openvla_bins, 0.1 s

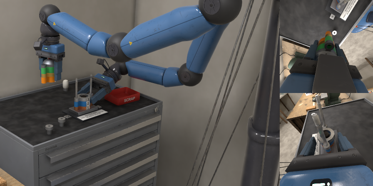R -216 16 1774, -64 59 -49, -73 -28 62, 72. L -329 -65 1600, -6 93 35, 88 22 -42, 55. Base. Camera 705, 6 -94 -35

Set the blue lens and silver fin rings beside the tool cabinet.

125 130 126 128 128 128 195 128 128 128 128 128 128 122 128 128 128
